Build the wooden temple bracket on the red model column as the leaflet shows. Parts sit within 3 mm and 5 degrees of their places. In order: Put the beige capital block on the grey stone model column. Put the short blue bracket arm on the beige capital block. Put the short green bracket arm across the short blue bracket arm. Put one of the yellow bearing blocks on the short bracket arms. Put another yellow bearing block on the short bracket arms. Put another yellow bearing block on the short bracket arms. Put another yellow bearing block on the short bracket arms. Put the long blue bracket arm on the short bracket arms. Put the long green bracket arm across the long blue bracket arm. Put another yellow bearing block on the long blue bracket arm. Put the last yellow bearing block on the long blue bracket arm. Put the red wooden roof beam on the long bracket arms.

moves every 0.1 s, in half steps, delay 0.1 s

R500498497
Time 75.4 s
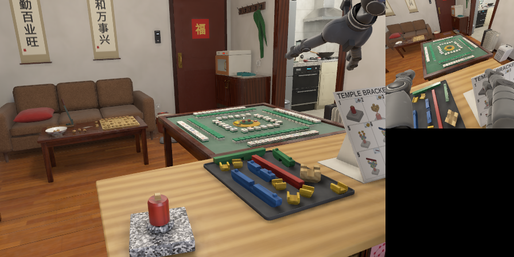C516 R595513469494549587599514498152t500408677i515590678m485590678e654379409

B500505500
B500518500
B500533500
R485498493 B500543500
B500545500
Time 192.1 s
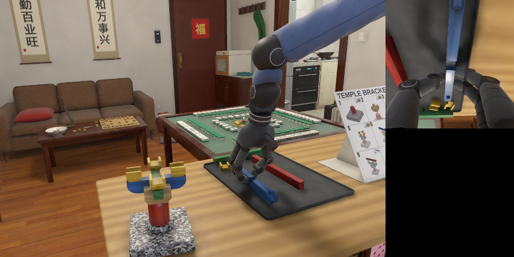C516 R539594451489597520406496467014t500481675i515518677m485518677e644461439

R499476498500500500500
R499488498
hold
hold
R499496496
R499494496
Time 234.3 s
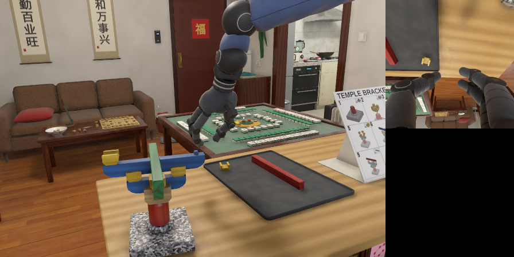C516 R511571467480593531407492464039t500468676i515530678m485530678e631457437

R533526548473524487500
R531530549474526489500e467528499
R533534548477526489500e464534499
R533540545481524491500e468544501
R531548542486520495500e480548503
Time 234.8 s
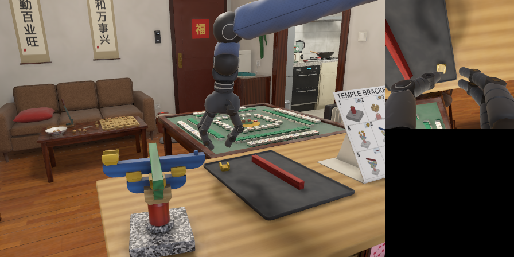C516 R520580479494599513401496487039t500468676i515530678m485530678e625463437

R525546534493514498500e487540502
R513538518
R505526506502502499500
R502512499
hold
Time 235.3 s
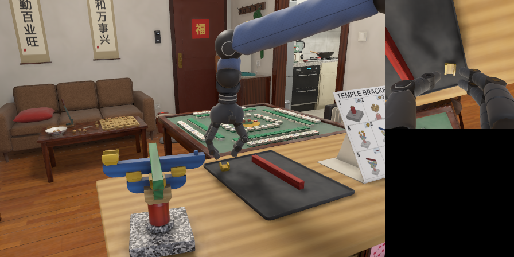C516 R525591486497600508400497495039t500468676i515530678m485530678e623472438

hold
hold
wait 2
R496496495
hold
hold
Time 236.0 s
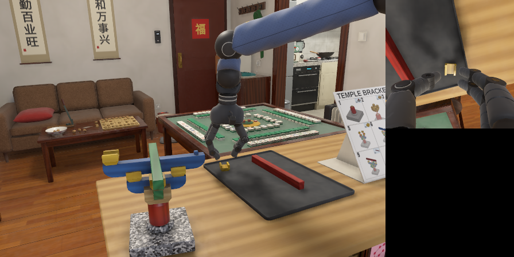C516 R525591485497600509400497495039t500468676i515530678m485530678e623472438

hold
R499508498497500500500t500498500i500502500m500502500
R497518500493498500500
R498530501489498498500
R498534501487498499500t500504500i500496500m500496500
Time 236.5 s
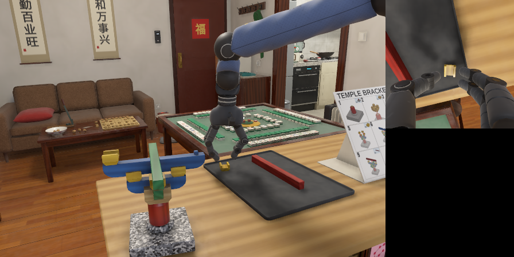C516 R525593485497600506400497495042t500467676i515531678m485531678e622473438

R499532498i500495500
R499520498m500495500
R500510497t500501500i500499500m500499500
Rt500504499i500497499m500497499
Rt500502500i500498500m500498500
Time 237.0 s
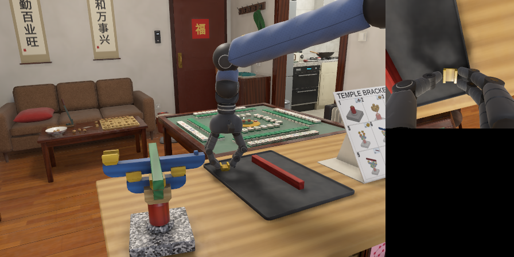C516 R525600486497600500400497494034t500471676i515527678m485527678e619479437

R498496497t500502500
Rt500505499i500495499m500496499
Rt500510497i500492498m500492498
hold
R499494498t500510497i500492498m500491498
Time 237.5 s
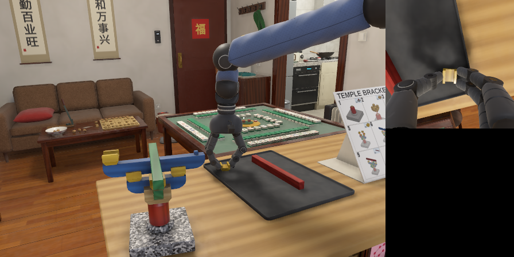C516 R524600486497600500400497494028t500474676i515524678m485525677e619479437

R499482498i500492498
R499466496t500510497
R499452488500498500500i500492498
R496444481500494500500
R490444470506486501500e506458498
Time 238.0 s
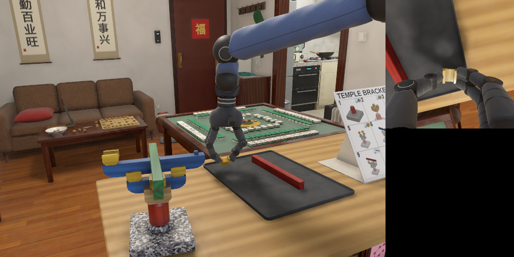C516 R524591484496600500400496492027t500474676i515524678m485524678e621474437

R489450461511478502500
R487452455516474505500
R488458449520472507500
R488462449523472508500
R488466449524474509500
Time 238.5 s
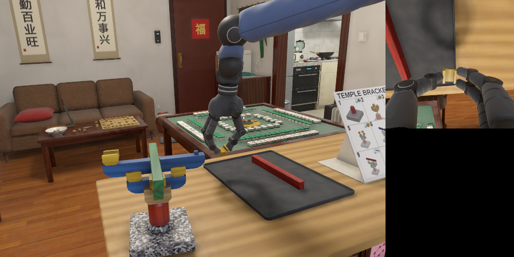C516 R521579473490598516405495468027t500474676i515524678m485524678e630461438

R487470452523474511500
R489474451523474511500
R489474451526474511500e534480499
R488474449526472511500e532480499
R486472448522470509500
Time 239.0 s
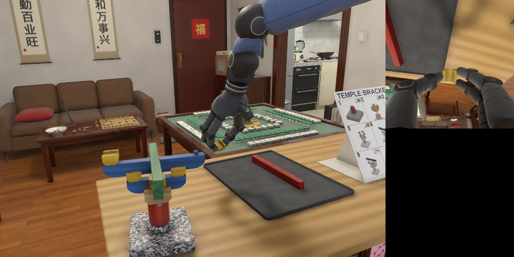C516 R517572460474591534417497444027t500474676i515524678m485524678e640454438

R486472448520470507500
R487472445516468505500
R484470442512464503500
R484468442508464497500e511476494
R483468443503464490500
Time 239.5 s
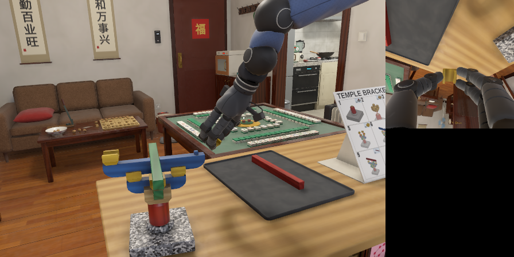C516 R513564446460585535439504421027t500474676i515524678m485524678e645449437

R481468447497466485500
R482470449491468482500
R483470453490468480500
R484472455489470478500
R482472456489472476500
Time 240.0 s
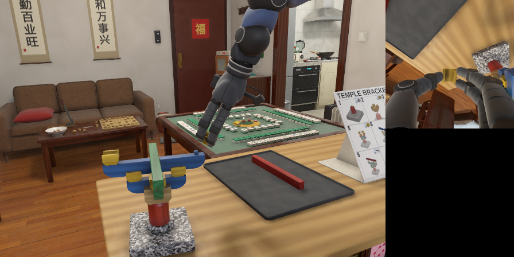C516 R509557432466592518467507406027t500474676i515524678m485524678e638440433

R482474456488472474500e436462477
R482474456488472474500
R481472454491474474500
R482472451491474474500
R482472449491472474500
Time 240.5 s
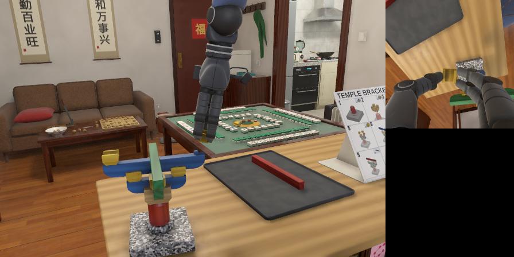C516 R506551421484599505491503400027t500474676i515524678m485524678e624431428

R480474443492470479500
R477474438494470482500
R479478438498476487500
R481484444498486494500e455482473
R488500457498494497500e473496487
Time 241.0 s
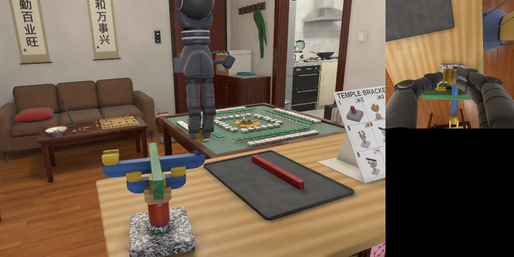C516 R501545406500600498516498401027t500474676i515524678m485524678e606423418

R494510475e483510497
R496508488500500500500e492512503
hold
hold
hold
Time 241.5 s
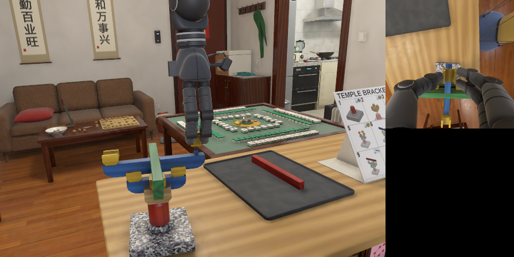C516 R500546402501600497517497402027t500474676i515524678m485524678e602423417

hold
R499504498
R500508500
R500510500499500498500
R499508498
R498508497
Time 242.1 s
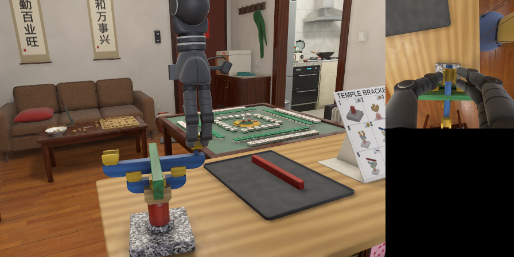C516 R500549402501600496517496402027t500474676i515524678m485524678e601424417

R499506498
R500504497
R500504497
R499506498
R499506498
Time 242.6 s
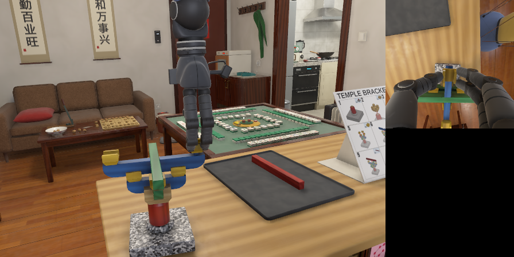C516 R500551402501600496517496402027t500474676i515524678m485524678e601426418

R498506497
R499504496
R500502497
R499500498
hold
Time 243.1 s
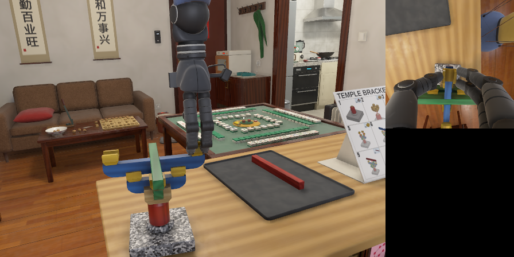C516 R500552402501600496517496402027t500474676i515524678m485524678e601426418

hold
Rt500508498i500494499m500494499
Rt500503499i500498499m500498499
Rt500499500i500501500m500501500
Rt500498500i500502500m500502500
Rt500498500i500502500m500502500
hold
R500496497t500497500i500503500m500503500
R500482497t500498500i500503500m500503500
R502468499t500498500i500503500m500503500
R510462510500502500500t500499500i500502500
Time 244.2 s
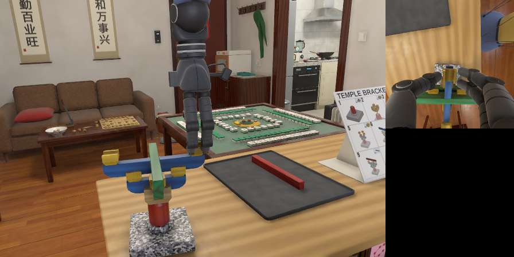C516 R500550402501600496517496402036t500470676i515528678m485529678e602425417

R521464522500506503500t500503500i500497500m500497500
R535472534502512509500t500502500i500497500m500498500
R548482544503518515500m500497500e593500531
R552490546505522521500t500502500i500498500m500498500
R550494545507524527500t500507499i500495499m500494499
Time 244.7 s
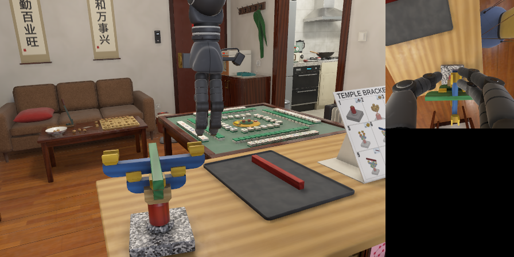C516 R507543410494600498509498400033t500472676i515527678m485528678e615422421

R546502543511524529500t500501500i500499500m500499500
R542506541511524529500
R540510538512524526500t500497501e602532524
R543514538512526526500e596534519
R543518538512528526500i500501500e588538515
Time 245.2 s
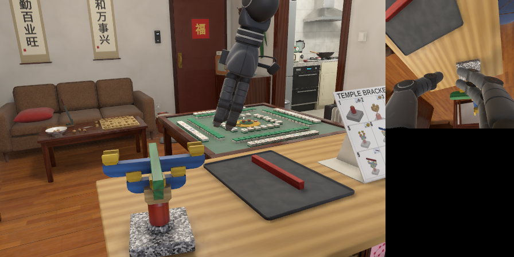C516 R519544422470595511485507401029t500473676i515525678m485525678e646429430

R546524543512528523500
R550528548509530518500
R551534552505534514500
R553540555500536507500e543536508
R553542555496538505500e535532507
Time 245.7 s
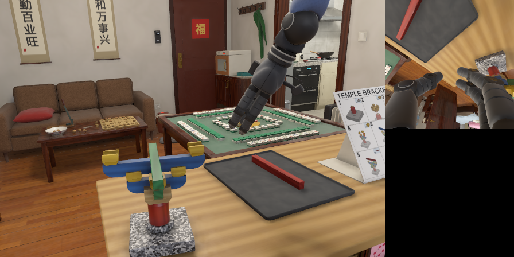C516 R534553437459586531453509412031t500473677i515526678m485526678e668441434

R552540556491538502500e529530506
R552542556488534497500e519530506
R550542555482532493500e514526505
R549540553481532491500
R548542554480532493500
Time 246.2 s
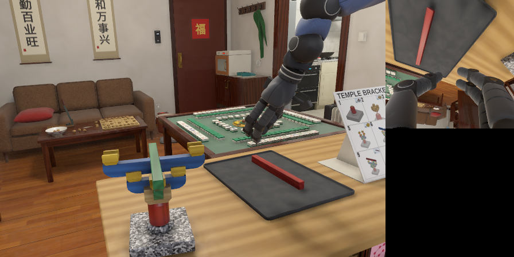C516 R547564452470589533429502430031t500473677i515526678m485526678e673447435

R548544554480530493500
R550552555482530493500e503534508
R549556553488530494500e503534508
R540556545493524498500e508538507
R531552532499518498500
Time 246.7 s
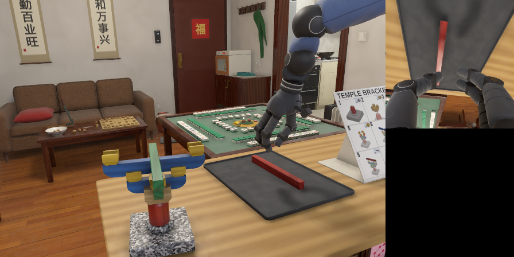C516 R562578467484596523412496453031t500473677i515526678m485526678e675455436

R519544516
R508530507
R501514502
hold
hold
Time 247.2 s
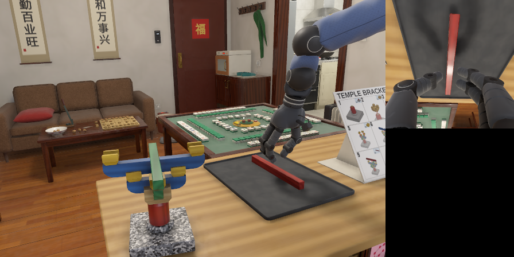C516 R567589473486596524408496460031t500473677i515526678m485526678e676462438

hold
R498506497
R498516497
R499526498
R499530498500502500500
R499534498
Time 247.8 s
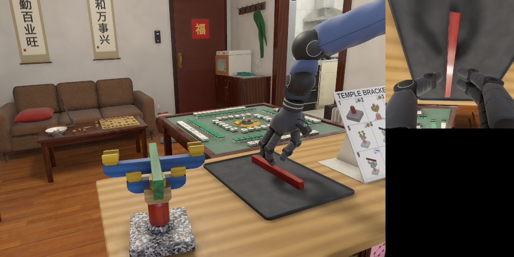C516 R566594473486596524408497461031t500473677i515526678m485526678e675466438

R499532498t500504500i500496500m500496500e495522504
R499522498t500505500
R498514497t500505500i500495500m500496500
R498506497t500501500i500499500m500499500
Rt500505498i500496499m500496499
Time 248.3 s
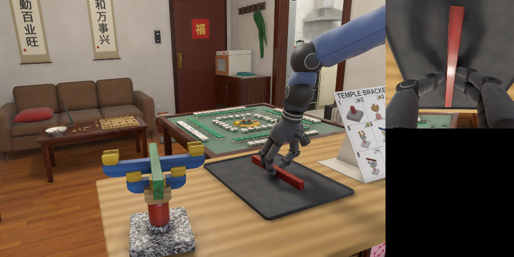C516 R566601473486596524408497461023t500477677i515522678m485522678e674469439

Rt500511496i500492497m500492497
Rt500513495i500490497m500490497
Rt500516493i500487495m500487495
R499492498t500515494m500487496
R500482497t500515494i500487496
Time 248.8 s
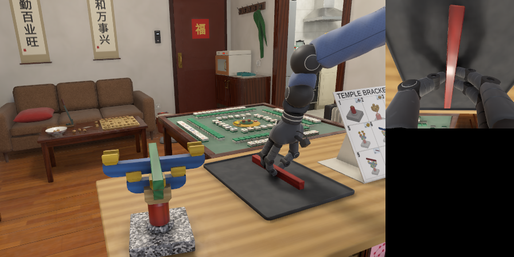C516 R566601473486596524408496461015t500482675i515519677m485519677e674469439

R499472496
R498464497
R499462498
R500470500
R499480498e502492499
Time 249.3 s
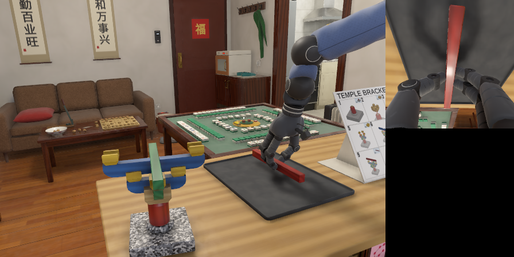C516 R566594473486596524408496461015t500481675i515518677m485519677e675465438

Re497494500
hold
hold
hold
R498482497
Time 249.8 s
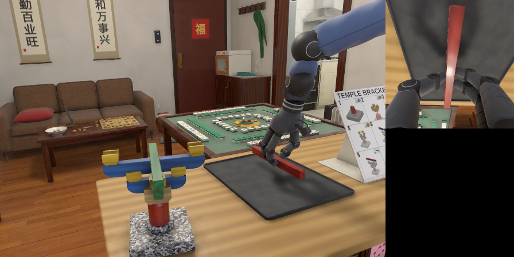C516 R566592473486596524408496461015t500481675i515518677m485519677e675464438

R494466492
R487452485503494500500
R475444476504488502500
R463440467507484502500e494468495
R454440457512480503500e486466495
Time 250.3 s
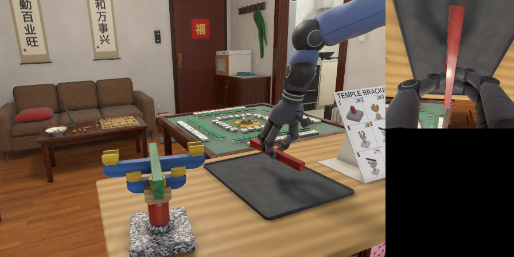C516 R563583470484596525410496457015t500481675i515518677m485519677e676459437

R445442449516476505500e489472496
R440446445520474507500e488478497
R437448442522472509500e488478497
R433450440520472507500e482480499
R432450438516470505500e473478497
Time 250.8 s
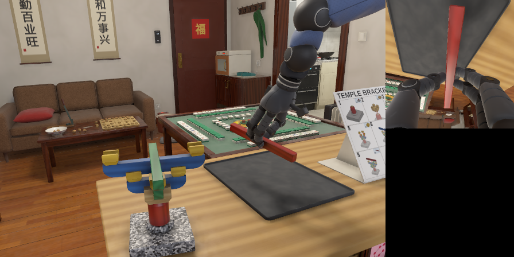C516 R547567456471589536424501435015t500481675i515518677m485519677e670448436

R429450438512468503500
R429450438508468501500
R429448438506466498500
R429448438505464496500e464474495
R430450439503466498500e461470491
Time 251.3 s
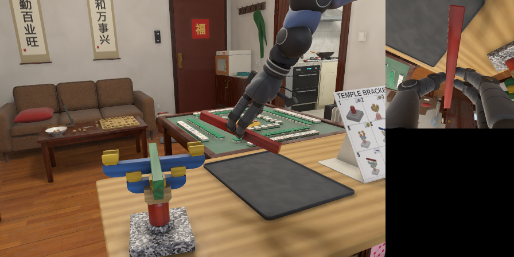C516 R529555441460585534444507417015t500481675i515518677m485519677e661442435

R429452438502466496500e460474492
R429452438502464496500e457478492
R429458441497466492500e452480493
R432464445492468489500e444482492
R435468449488468487500e440484490
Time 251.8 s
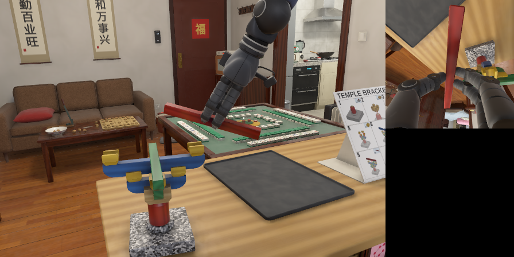C516 R510543425455587521474510404015t500481675i515518677m485519677e647433432

R439474451487470485500e433486487
R439480451488472484500
R438484449488472484500
R432492445488472484500
R431500444489472486500e402500475
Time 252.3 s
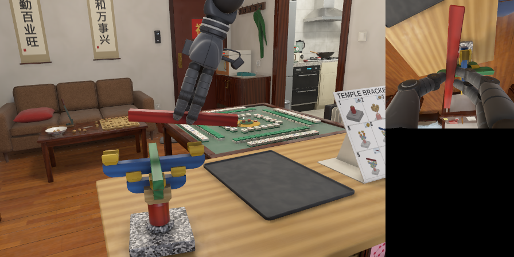C516 R493537411466594499503500400015t500481675i515518677m485518677e627429427

R438510449494478492500e417506479
R449518458498488497500e438514486
R470522473e461520494
R485522483500498500500e480518500
R495512494
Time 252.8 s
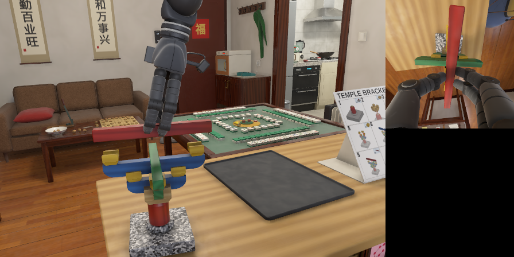C516 R478542398474596489519494402015t500481675i515518677m485519677e606431422

hold
hold
R499498496
R500504497
R499508498
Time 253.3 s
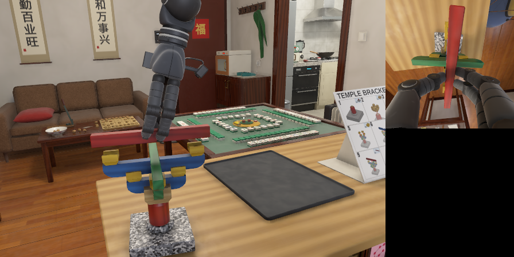C516 R478544398474596489519494402015t500481675i515518677m485519677e605431422

R499510498
R499508496
R499506496
R499506496
R499504498
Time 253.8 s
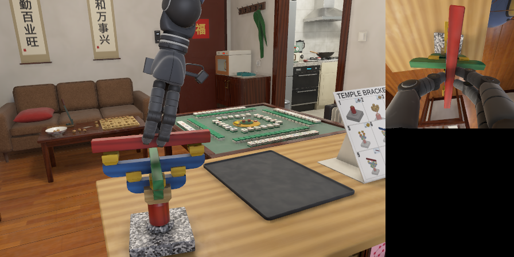C516 R478546398474596489519494402015t500481675i515518677m485519677e605433423

R499504498
R499506498
R499508496
R499508496
R500508497
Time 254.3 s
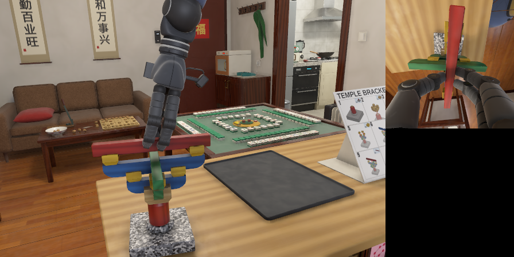C516 R478548398474596489519494402015t500481675i515518677m485518677e605434423

R500504497
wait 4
R498500497t500510496i500491497m500491497
Rt500503499i500497499m500497499
R499496498t500499500i500501500m500501500
R499484498t500498500i500502500m500502500
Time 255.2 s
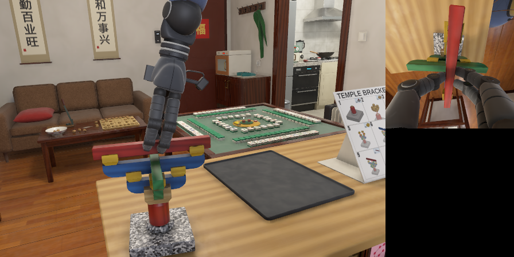C516 R478550398474596489519494402016t500481675i515519677m485519677e604435423

R499470498t500498500i500503500m500503500
R499460496
R500454497t500496500i500505500m500505500
R503454498502502503500t500491500i500508500m500508500e515474494
R509458498505502506500t500491501i500508501m500508501
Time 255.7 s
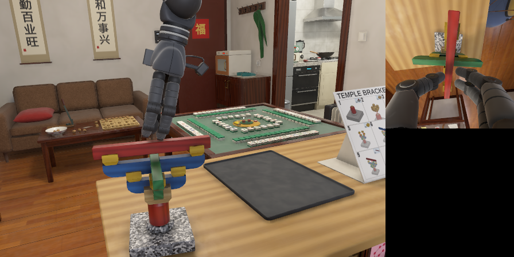C516 R478541398473596489519494402024t500477675i515523677m485523677e606431422

R513462498507502510500
R516462501508504511500t500497501
R520464500507504510500
R524466499507504512500t500499500
R527466500508504514500
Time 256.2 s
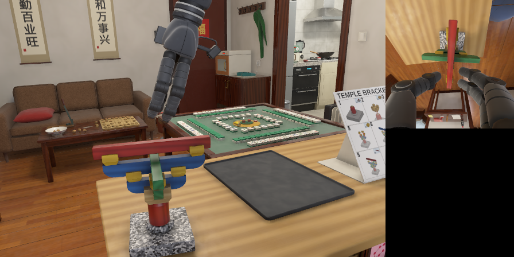C516 R483531399464593497516503401038t500469676i515530678m485530678e616425423

R531466502508504511500
R527470503507502510500
R517480500505502506500e531490502
R508490497
R500496497
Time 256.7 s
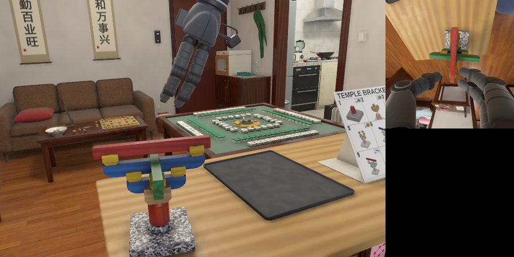C516 R489523400455589503513510401039t500468676i515530678m485530678e629421424

hold
hold
hold
hold
hold
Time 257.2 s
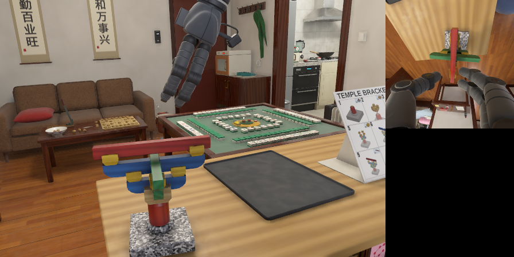C516 R490523400456590503513510401039t500468676i515530678m485530678e630421424

hold
hold
hold
hold
hold
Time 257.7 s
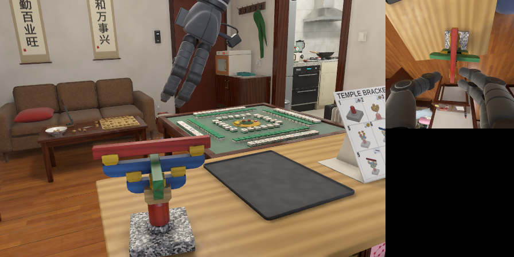C516 R489523400456590503513510401039t500468676i515530678m485530678e629421424

hold
